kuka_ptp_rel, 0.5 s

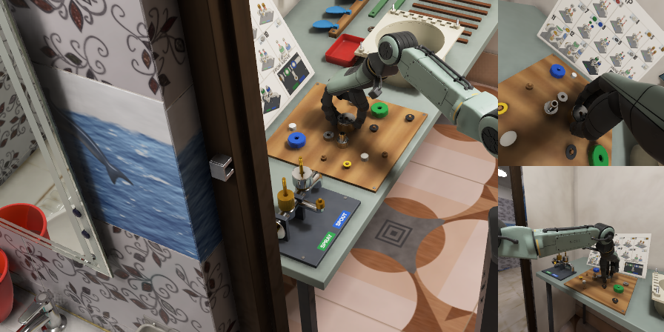R joints -40 10 86 18 -64 -31, 456 414 26, 0 0 -100, 37 93 0, 38, tips 20 26 149, 31 82 150, 8 83 150, -13 48 79. Torso joints 789. Camera -1084 283 1347, 71 18 -68, 15 -98 -10

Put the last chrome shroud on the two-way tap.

PTP_REL {A1 -0.99, A2 -0.41, A3 6.60, A4 -1.37, A5 -5.59, A6 3.03}
GRIP(21.1)
SET_thumb({thumb_x 0.6, thumb_y 5.9, thumb_z -1.9})
SET_index({index_x -0.4, index_y -4.5, index_z -1.3})
SET_middle({middle_x -0.4, middle_y -3.3, middle_z -1.1})
SET_ring({ring_x 0.0, ring_y 0.6, ring_z -5.3})
